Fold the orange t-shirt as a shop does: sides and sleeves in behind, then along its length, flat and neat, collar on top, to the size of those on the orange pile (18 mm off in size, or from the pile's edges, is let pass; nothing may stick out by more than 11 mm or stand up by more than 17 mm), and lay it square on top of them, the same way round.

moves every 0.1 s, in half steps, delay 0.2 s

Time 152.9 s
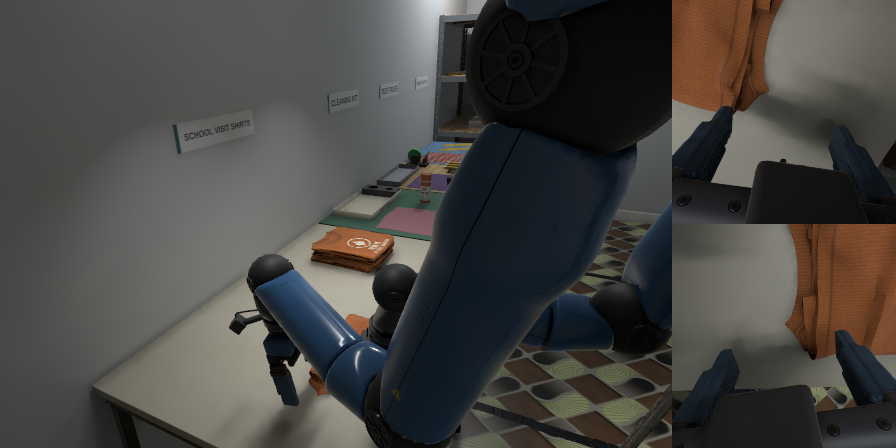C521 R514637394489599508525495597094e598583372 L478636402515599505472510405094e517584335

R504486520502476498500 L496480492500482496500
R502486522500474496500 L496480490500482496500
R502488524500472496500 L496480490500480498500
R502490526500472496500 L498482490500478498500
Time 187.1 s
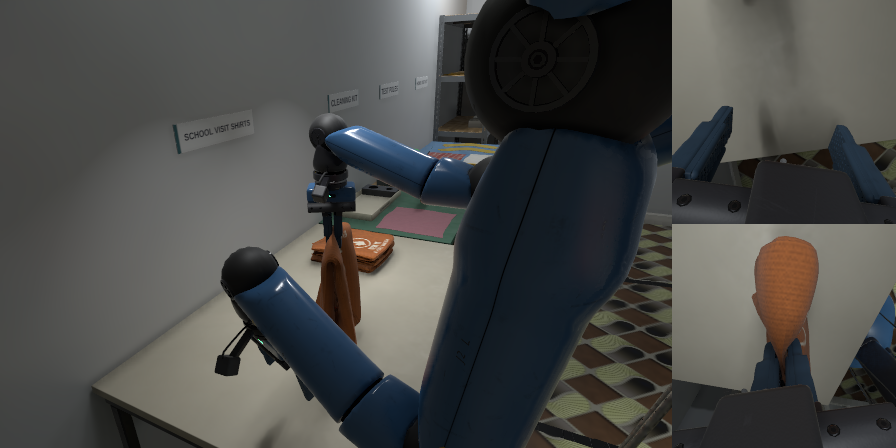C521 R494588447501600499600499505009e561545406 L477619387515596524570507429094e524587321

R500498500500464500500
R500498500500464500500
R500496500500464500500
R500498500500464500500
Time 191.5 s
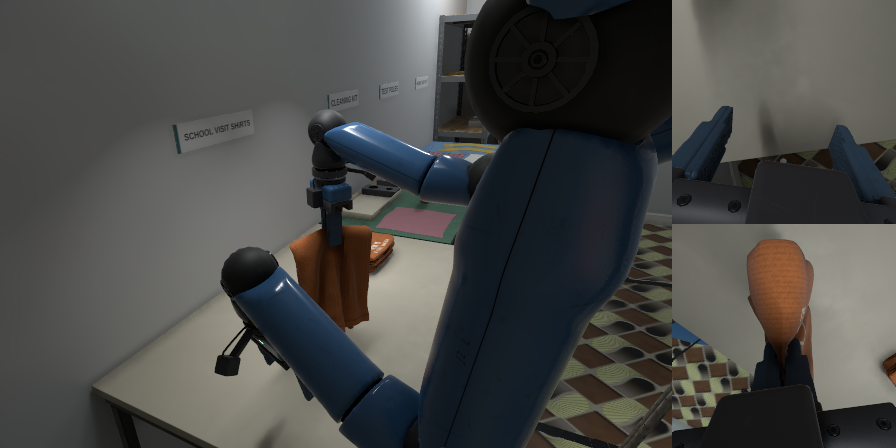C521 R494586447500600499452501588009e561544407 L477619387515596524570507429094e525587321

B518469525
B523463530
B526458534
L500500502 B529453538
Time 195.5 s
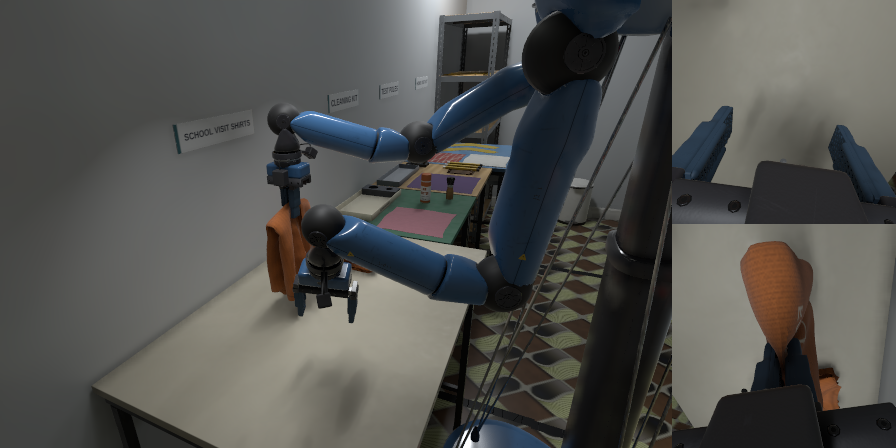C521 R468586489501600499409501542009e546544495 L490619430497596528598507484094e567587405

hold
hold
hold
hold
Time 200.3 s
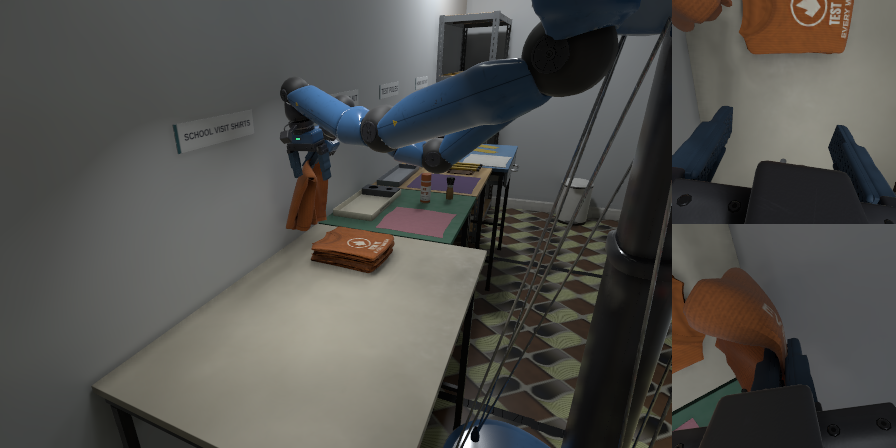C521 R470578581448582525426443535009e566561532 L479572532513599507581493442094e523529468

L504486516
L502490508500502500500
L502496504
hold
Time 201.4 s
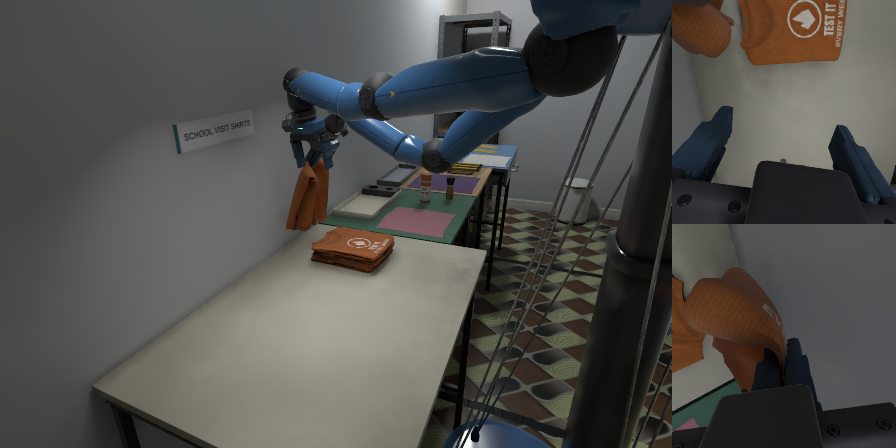C521 R471578581448582525426443536009e566561532 L480567538514599504579491439094e522515473

R502498498
hold
hold
hold
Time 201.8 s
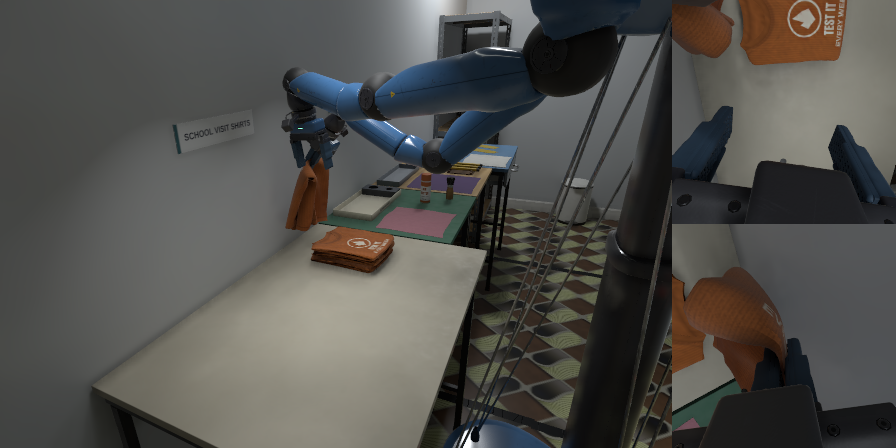C521 R471578581448582525426443536009e566561532 L480567538514599504579491439094e522515473

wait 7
R502502498
R504506498500500502500
R506510496502500504500
R508512496
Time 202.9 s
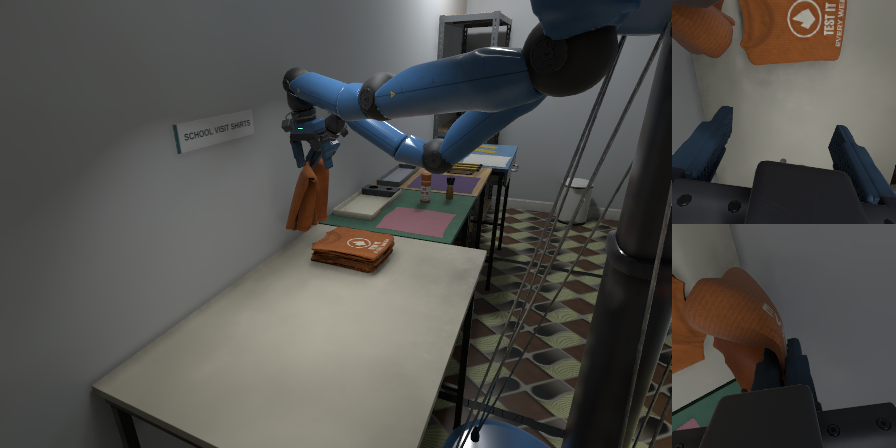C521 R471579581448582525426443536009e566561532 L480567538514599504579491439094e522515473

R508514494502500504500
R510516492502500504500
R512520492502500504500
R512524492502500506500
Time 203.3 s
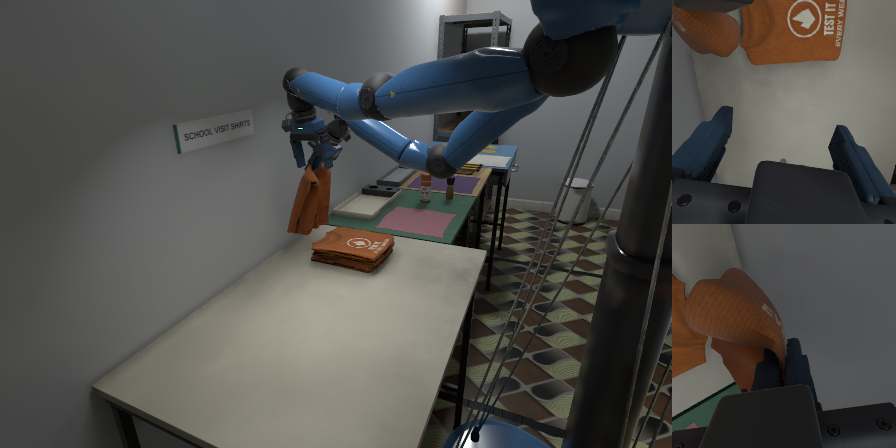C521 R472582580446580526428440535009e569564530 L480567538514599504579491439094e522515473

R514526490504500506500
R518528490504500506500
R518526488504500506500
R520526488502500508500
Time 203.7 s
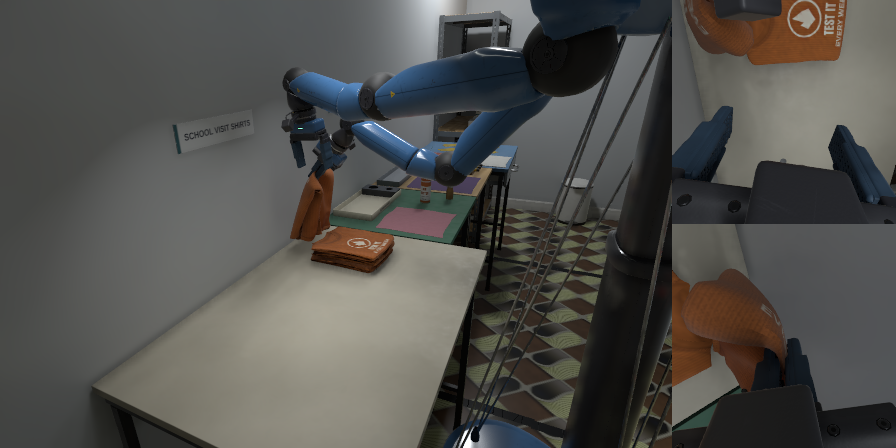C521 R476588578443577527430436533009e576571527 L480567538514599504579491439094e522515473

R524528486502500508500
R528528486504500508500
R528526484504500508500
R530526482504500508500
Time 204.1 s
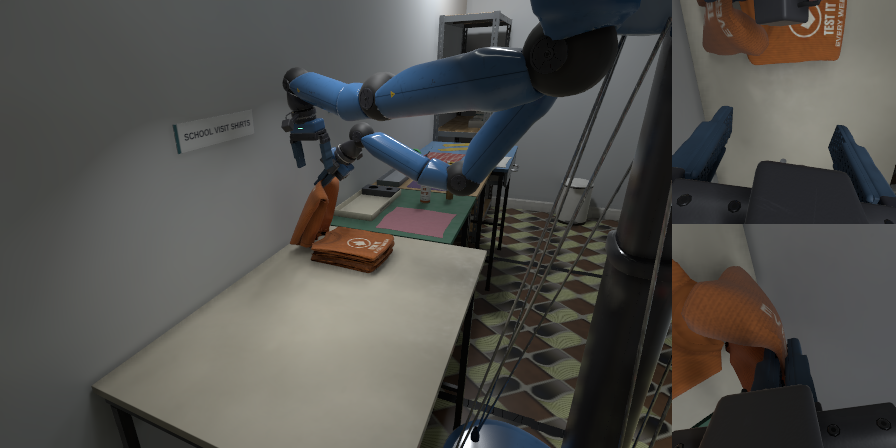C521 R481595575439573529434432532009e584576522 L480567538514599504579491439094e522515473

R534526482504500508500
R536524482506500510500
R538524482506500510500
R540526480504500510500
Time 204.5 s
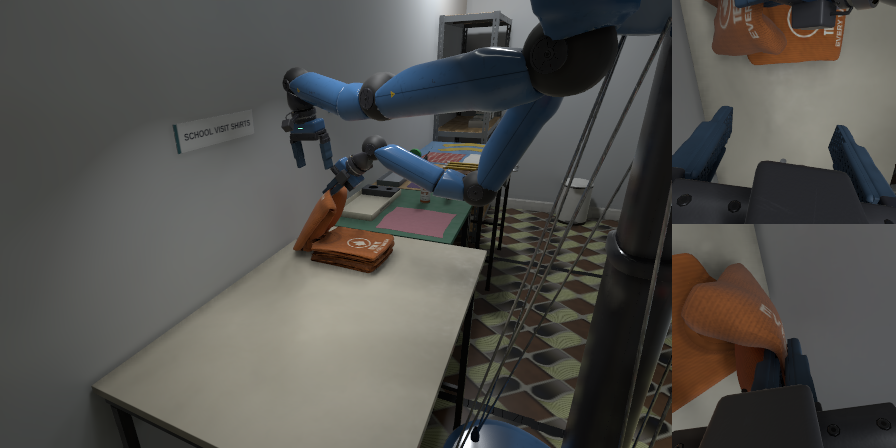C521 R487600572435569531438428530009e592581518 L480567538514599504579491439094e522515473

R540526480504500510500
R538526482504500510500
R538526482506500510500
R538528482506500510500
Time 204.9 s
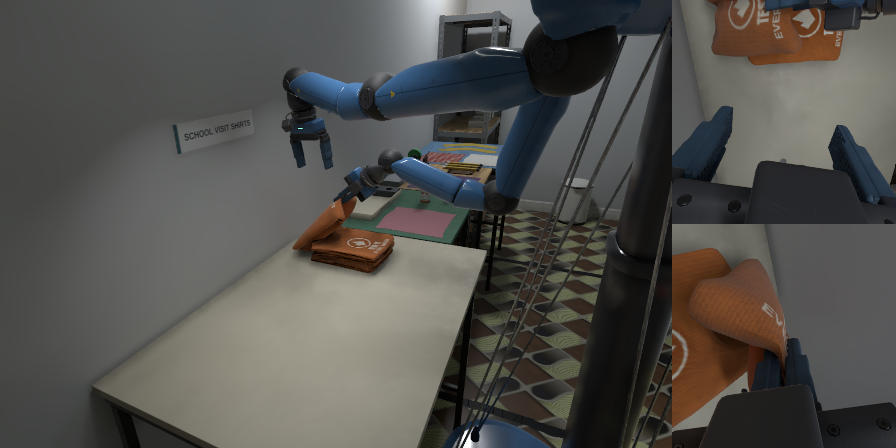C521 R497606567429562534444422527009e607586510 L480567538514599504579491439094e522515473

R536528482506500512500
R534530482506500512500
R534530482506500510500
R534530482504500510500
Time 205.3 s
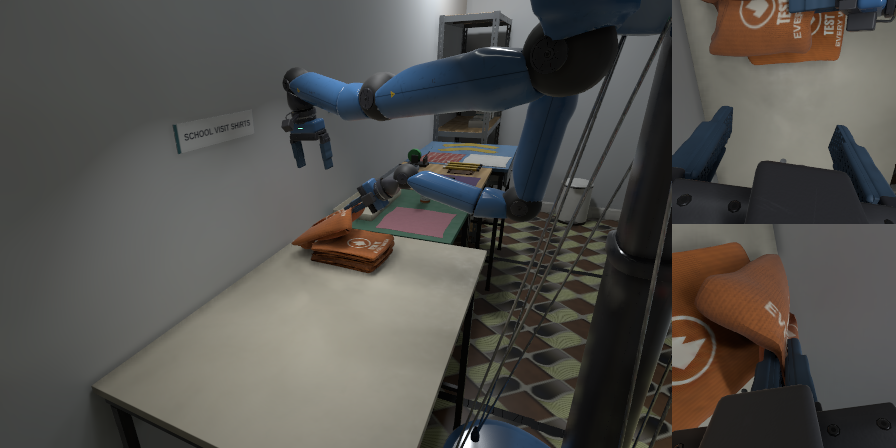C521 R504612564425555536450417524009e616588506 L480567538514599504579491439094e522515473

R532530484504500510500
R530530486504500510500
R530530486504500508500
R530528484504500508500
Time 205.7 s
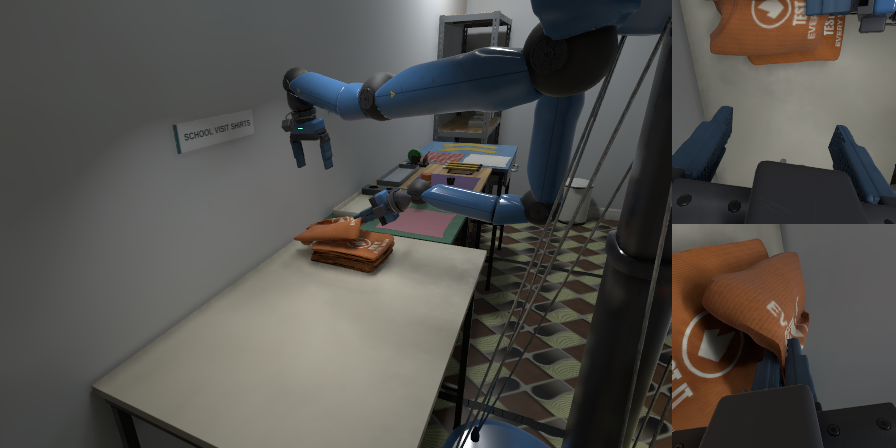C521 R511619560421548538456412521009e626588500 L480567538514599504579491439094e522515473

R528526486504500508500
R526526486504500508500
R526524488504500506500
R524522488502500506500
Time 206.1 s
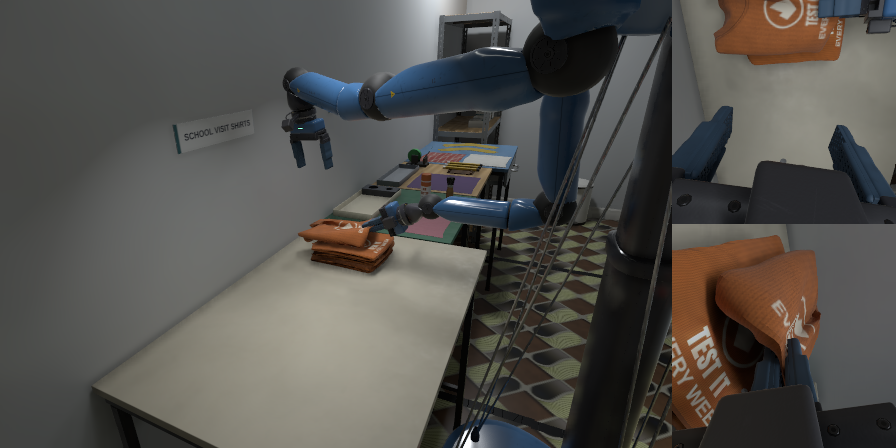C521 R517625557418542539462409519008e633587496 L480567538514599504579491439094e522515473

R522520488502500506500
R520516490
R520516490502500504500
R518514490502500504500
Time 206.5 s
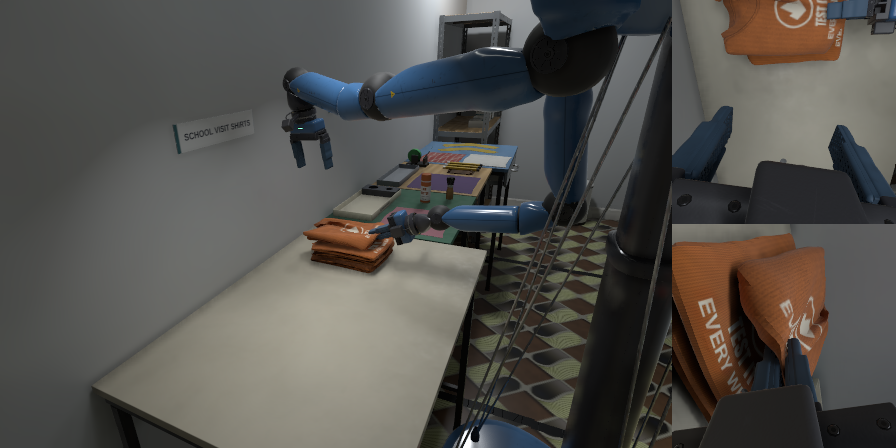C521 R522630555416538540466408517008e638587494 L480567538514599504579491439094e522515473

R514510492502500504500
R512508494502500502500
R512508496
R510508496500500500500
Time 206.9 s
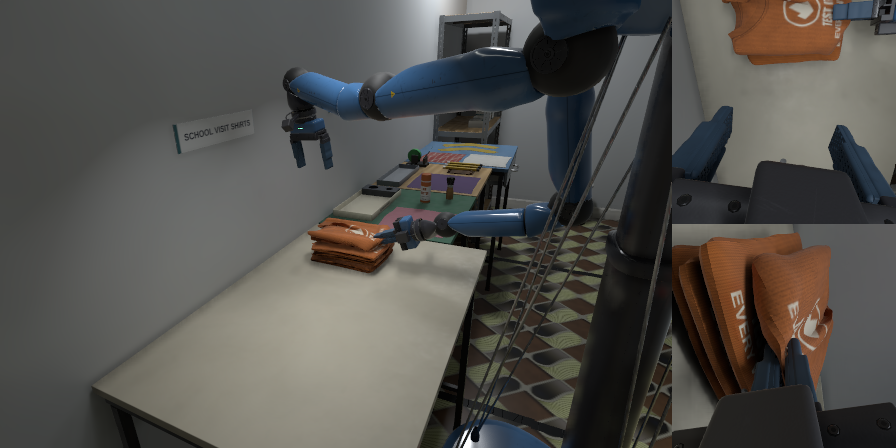C521 R525632553415535540469406515008e641586492 L480567538514599504579491439094e522515473

hold
R504504498500500500500
hold
R502502500
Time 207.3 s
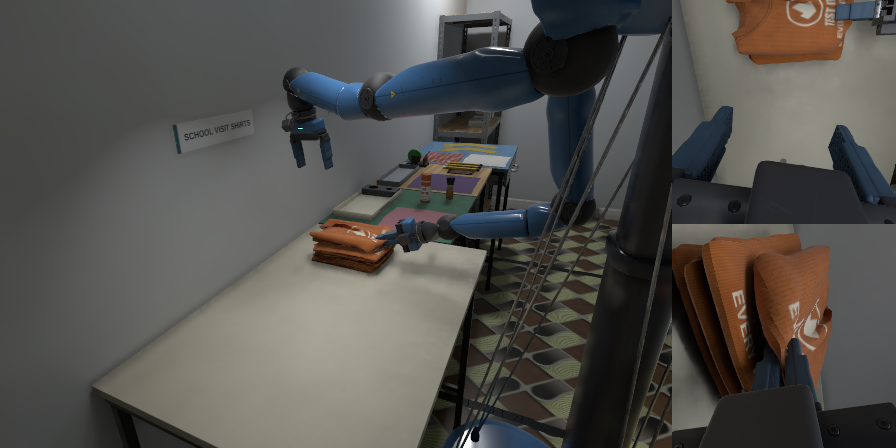C521 R527633552415534541469406515008e642586491 L480567538514599504579491439094e522515473

hold
hold
B499501500
B490501500
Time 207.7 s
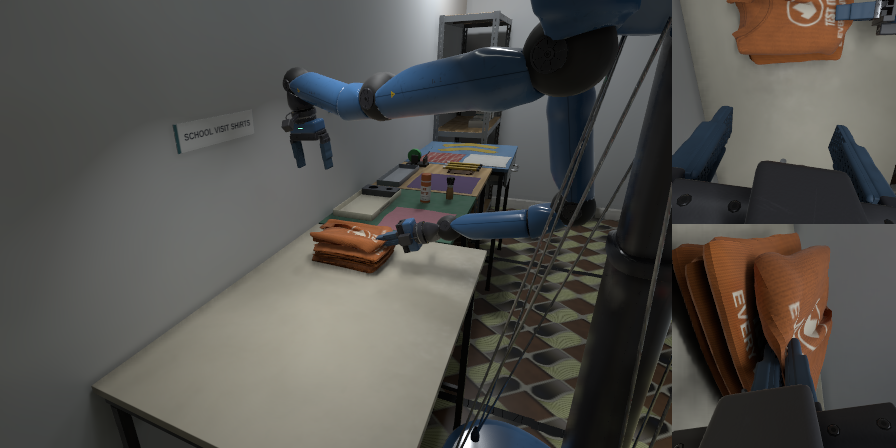C521 R527633552415534541469406515008e642586491 L480567538514599504579491439094e522515473

B476500500
B465500500
B464500500
B475500500
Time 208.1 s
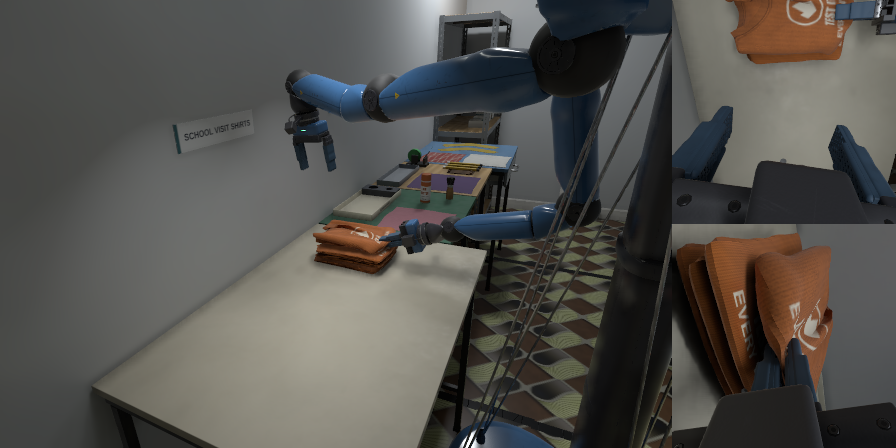C521 R531634550415534541469406515008e646586489 L484569535515599504579491439094e526515471

hold
hold
hold
hold
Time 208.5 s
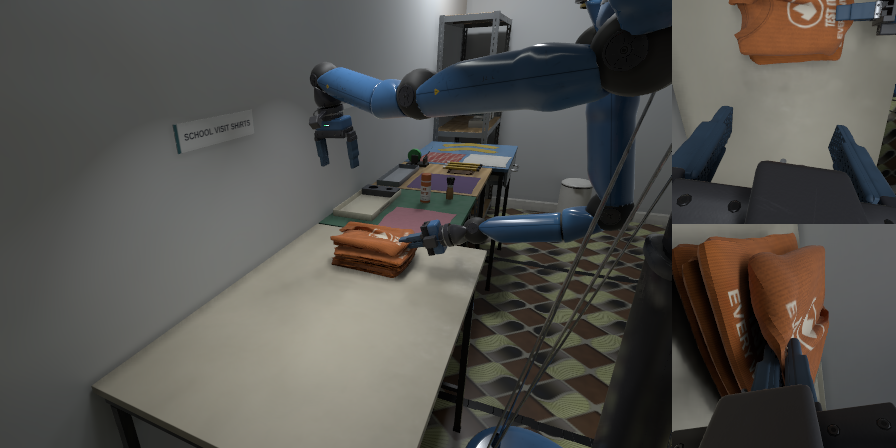C521 R543633545415533541470406515008e656586484 L497566530513599505579493439094e536515466

hold
hold
hold
hold
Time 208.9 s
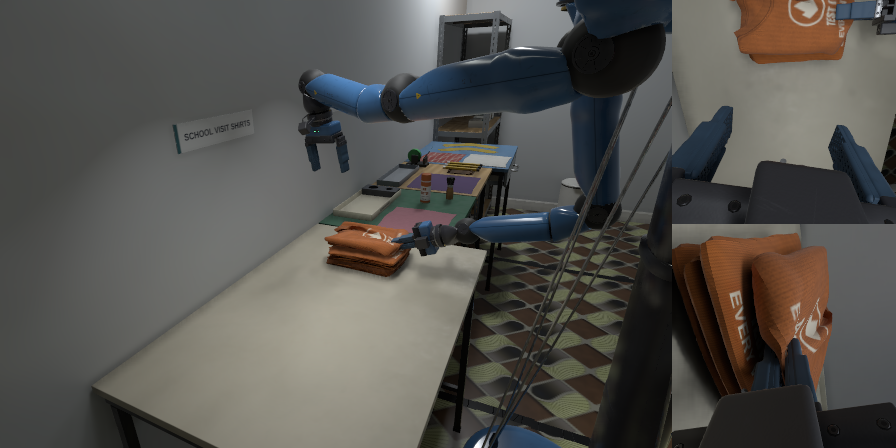C521 R540634546415534541469406515008e655586485 L493568531514599504579491439094e535515467

hold
hold
hold
hold
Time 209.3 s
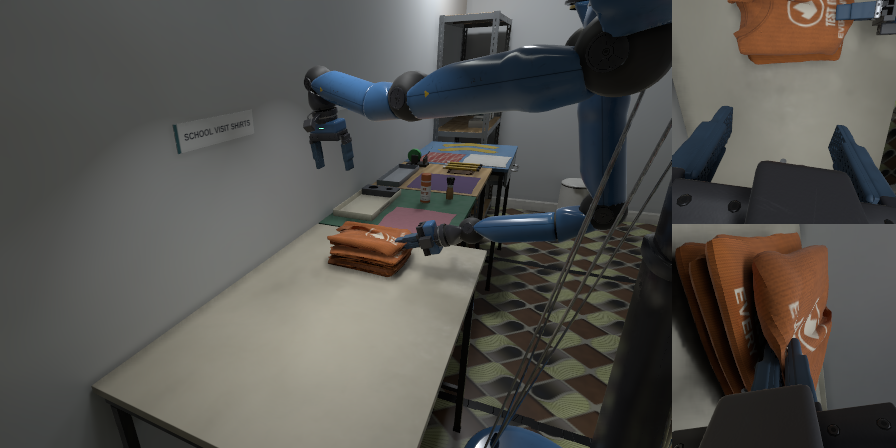C521 R541633546415534541469406515008e656586485 L494567531514599504579492439094e536515467

hold
hold
hold
hold
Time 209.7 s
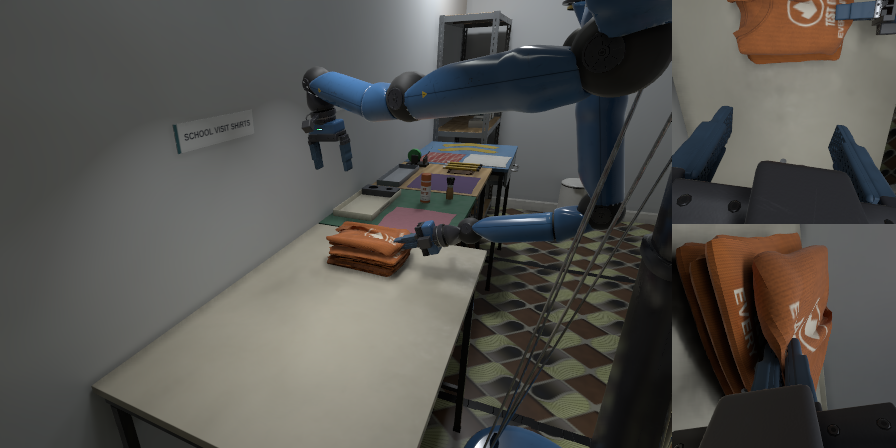C521 R540633546415534541470406515008e655586485 L494567531514599504579492439094e536515467

hold
hold
hold
hold
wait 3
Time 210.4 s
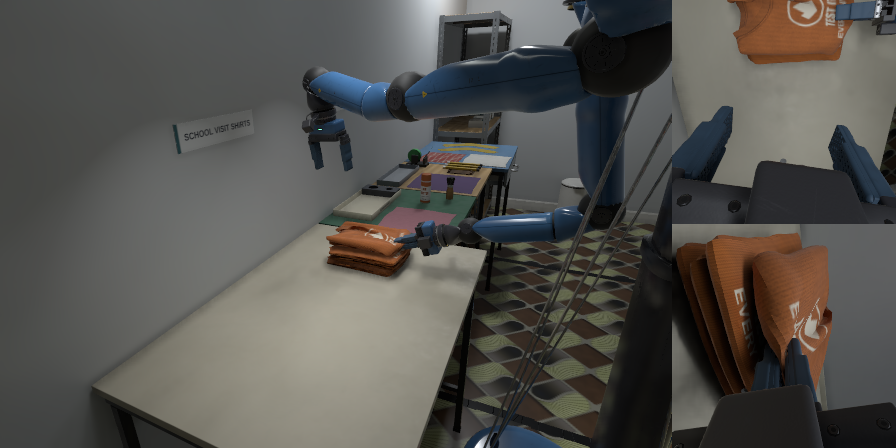C521 R540633546415534541469406515008e655586485 L494567531514599504579491439094e536515467

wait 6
R498500502
R496500502
R492500504
R488500506
R484500508
R482502508
R482502508
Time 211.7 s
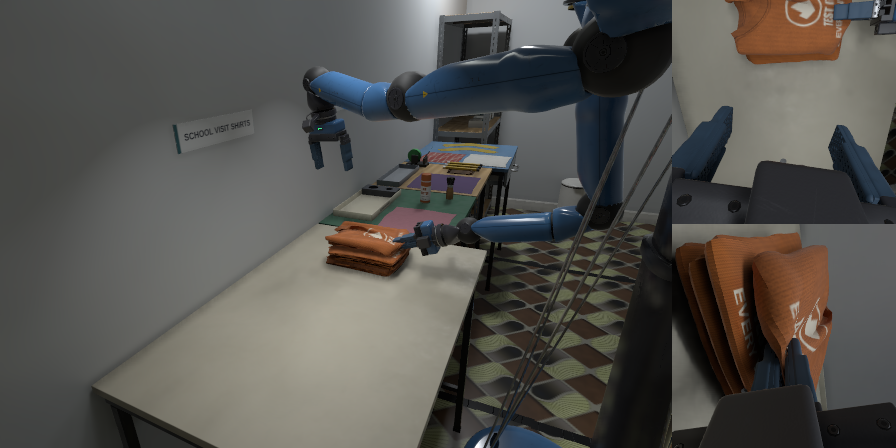C521 R539633547415534541469406515008e654586485 L494567531514599504579492439094e536515467

R480500508
R480500510
R480500510
R480500510
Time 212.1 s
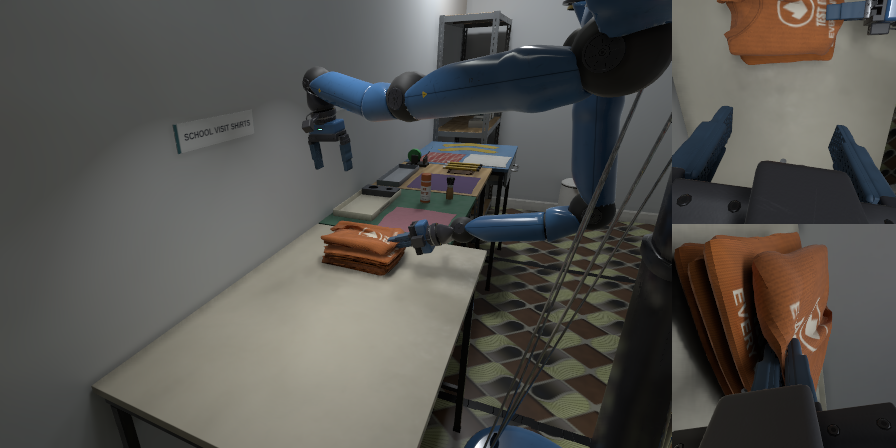C521 R535633548415534541469406515008e651587487 L494567531514599504579491439094e536515467

R480500510
R480502508
R482502508
R486500506
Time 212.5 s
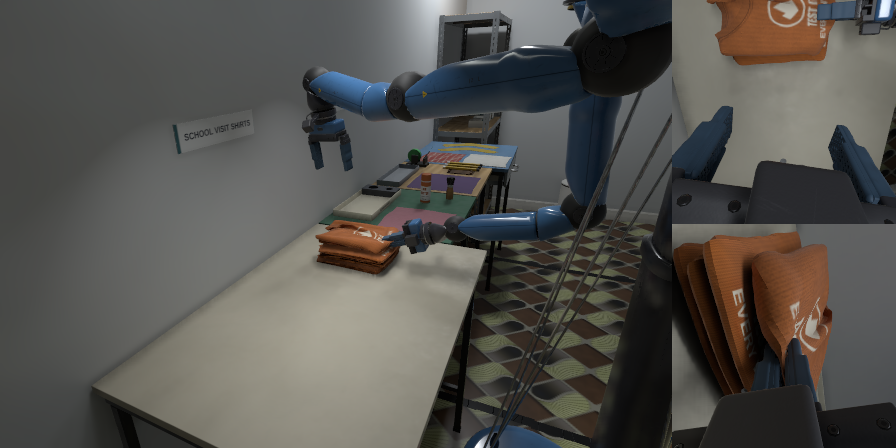C521 R530633551415534541469406515008e646588490 L494567531514599504579491439094e536515467

R488500506
R492500504
R494502502
hold
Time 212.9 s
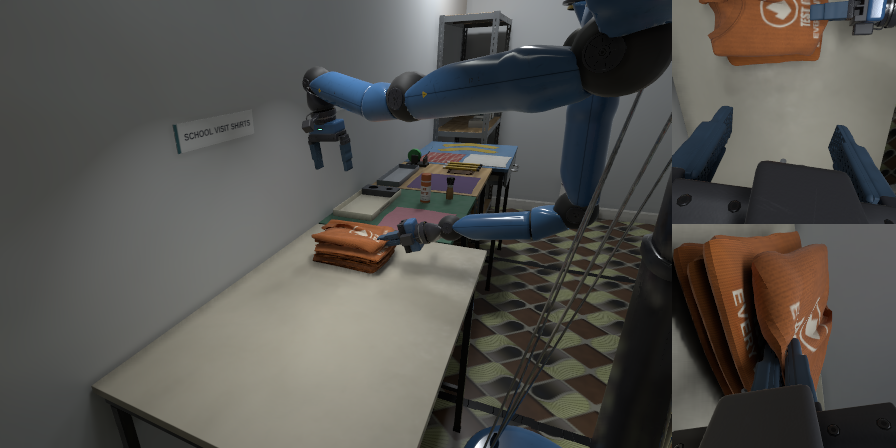C521 R528633552415534541469406515008e644588491 L494567531514599504579491439094e536515467

hold
R498500500
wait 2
R498498500
R498496500500500498500
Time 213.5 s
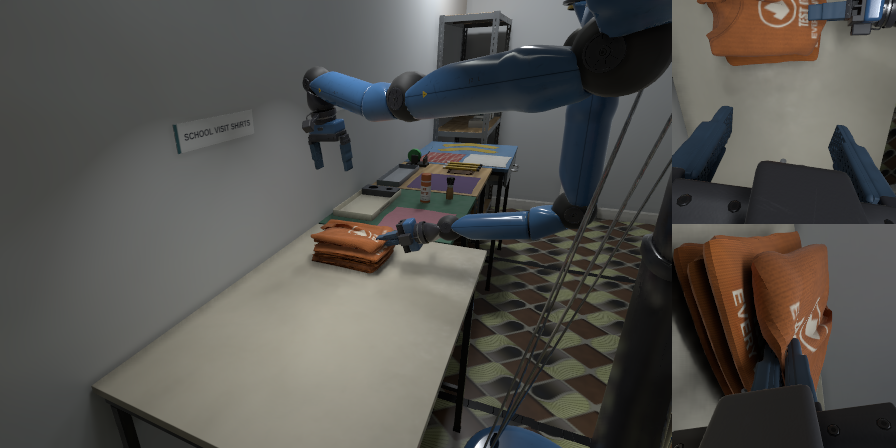C521 R527634552415534541469406515008e643588492 L494567531514599504579491439094e536515467

R498492500
R500490500498500498500
R502488498498500496500
R504486496498500496500
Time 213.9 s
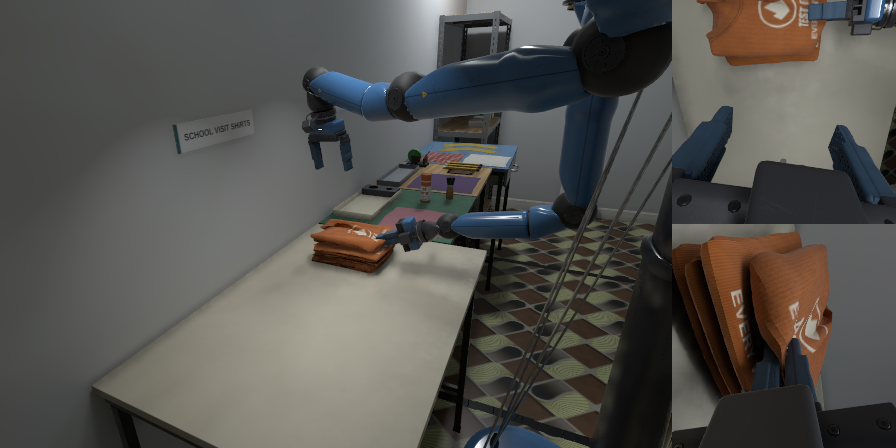C521 R527632552416535541468406515008e643588492 L494567531514599504579491439094e536515467

R510488494498500496500
R514492494498500494500
R518496492498500494500
R520498490498500496500
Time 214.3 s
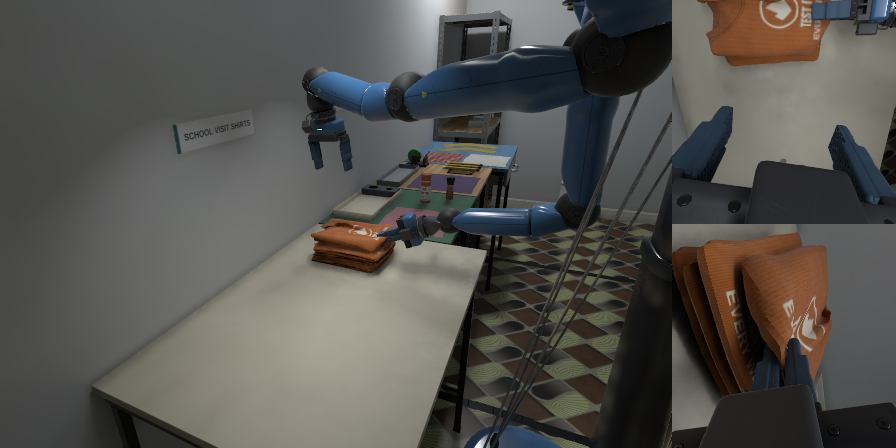C521 R528630552417539540465408517008e645588491 L494567531514599504579491439094e536515467

R524502488498500498500
R524504488498500498500
R522504490498500498500
R522506490
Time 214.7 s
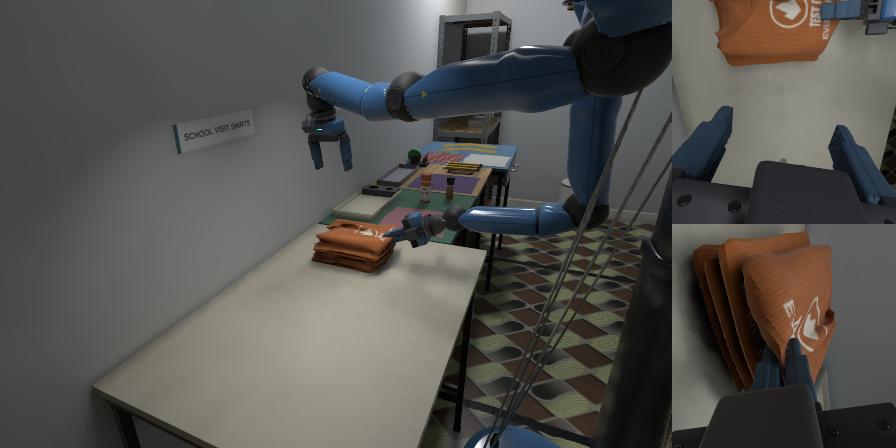C521 R533630549418542539462409518008e648587489 L494567531514599504579491439094e536515467

R520506490500500498500
R518506492500500496500
R514506492
R512506494498500498500
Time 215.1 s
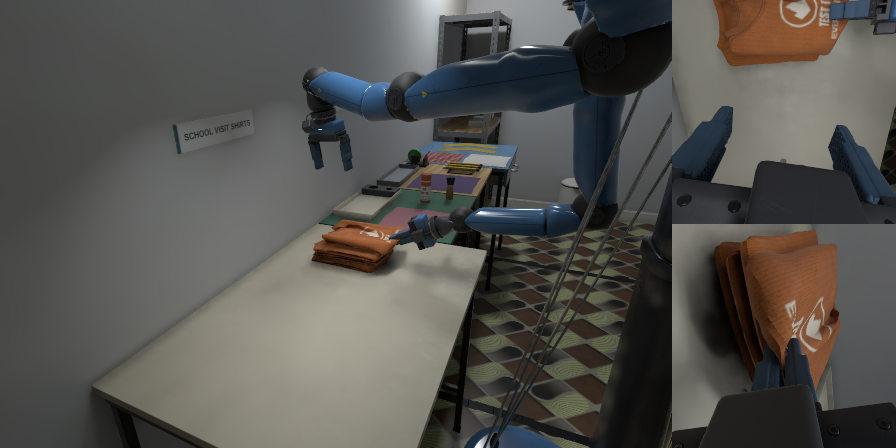C521 R538632547419544539460410519008e653586486 L494567531514599504579491439094e536515467

R512504494
R510504496
R506502496
R504500498
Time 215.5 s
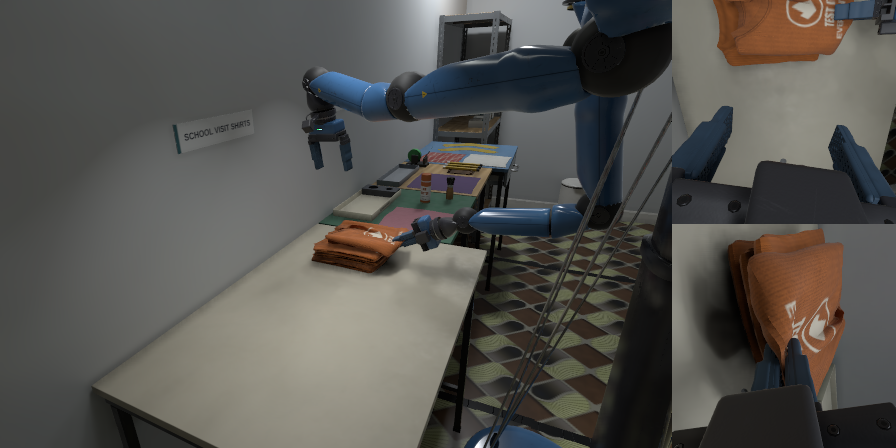C521 R540633546420545539459411520008e654586485 L494567531514599504579491439094e536515467

hold
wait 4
R502500500
hold
hold
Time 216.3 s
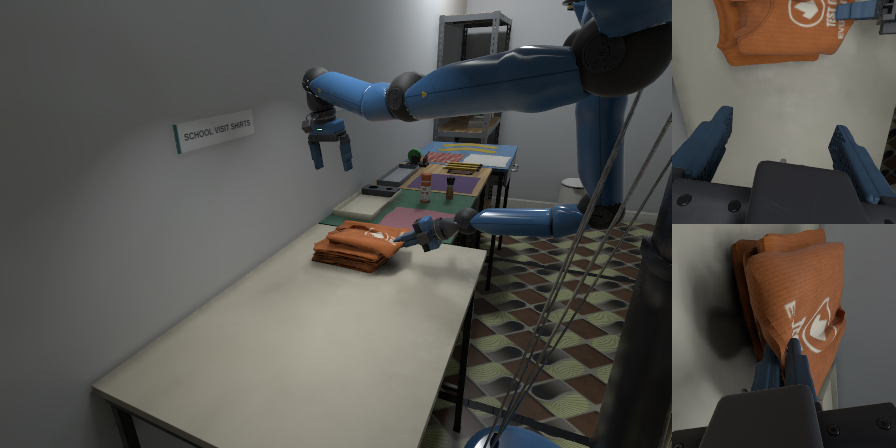C521 R541633546420545539459411520008e655586485 L494567531514599504579491439094e536515467

R500500500
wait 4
R502500500500500500540
R500500500500500500540
R500500500500500500540
R500498500500500500540
R502498500500500500540
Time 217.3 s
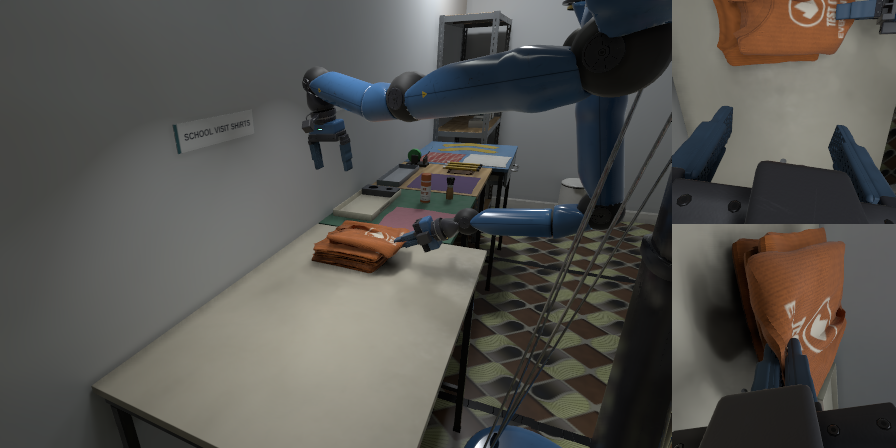C521 R541633546420545539459411520008e655586485 L494567531514599504579491439094e536515467

R502498500500500500540
R500500500500500500536
hold
hold
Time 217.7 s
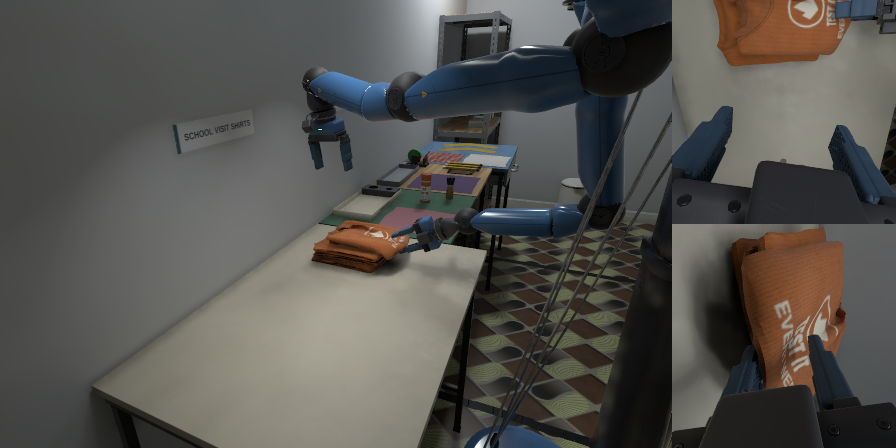C521 R541633546420545539459411520053e655586485 L494567531514599504579491439094e536515467

hold
hold
R502500502
R506502508498498500500
R508502514498496500500
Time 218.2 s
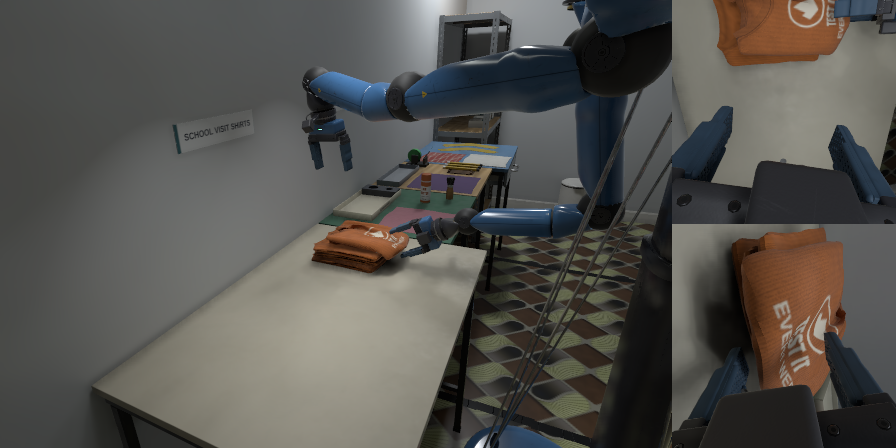C521 R541633546420545539459411520074e655586485 L494567531514599504579491439094e536515467

R510504518498494500500
R510504520498494502500
R510504522496494502500
R512502526496492500500
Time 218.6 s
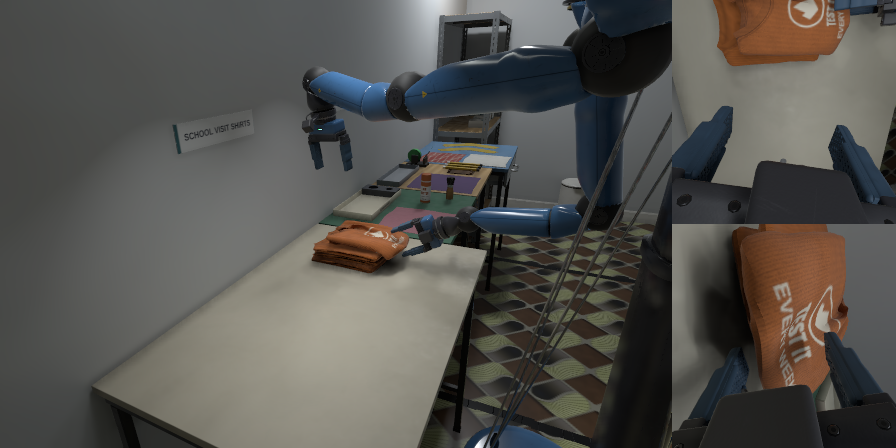C521 R543634550418545535459411520074e653586483 L494567531514599504579491439094e536515467

R512502528496492500500
R510502528498492502500
R508502528498494502500
R506502526496494500500
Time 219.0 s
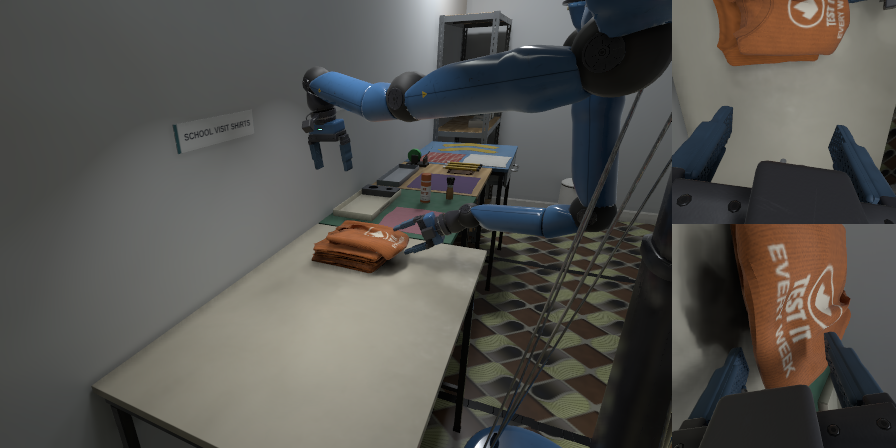C521 R545635556416546528459411520074e648587484 L494567531514599504579491439094e536515467

R506502524496494500500
R506500520498494500500
R504498516498496500500
R502500510
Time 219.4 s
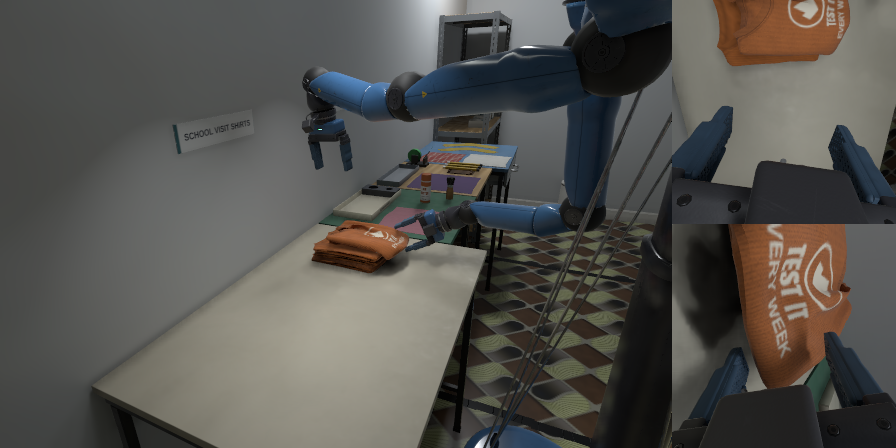C521 R546635561414546523458411520074e644587486 L494567531514599504579491439094e536515467

R502500506
hold
hold
hold
